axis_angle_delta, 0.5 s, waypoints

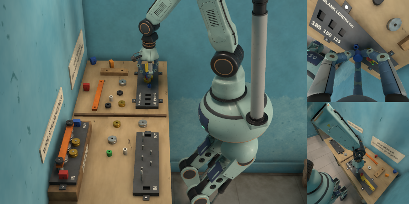R 276 -198 90, 1 -1 -100, 1 -100 1, 18, tips 0 -17 146, 14 8 146, -15 9 145. Base. Camera 557 1421 1132, -15 -79 -59, -98 18 1

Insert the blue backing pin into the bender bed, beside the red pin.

position: -0.4 0.4 -1.3; rotation: 0.38 0.49 -0.79 0.4; gripper: 0.3; thumb: 0.0 1.4 -0.7; index: -1.9 -1.1 -1.1; middle: 1.8 -1.0 -1.1
base: 0.0 0.0 0.0
